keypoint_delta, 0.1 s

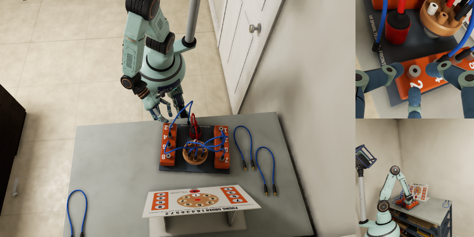R -59 1097 617, 63 62 -48, -68 13 -72, 33, tips 0 -25 146, 21 12 146, -22 12 147. Base. Camera 1213, 0 87 49, 100 0 0

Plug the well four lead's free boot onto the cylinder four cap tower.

R537463510467551558472549542t500500500i500500500m500500500 B500500500
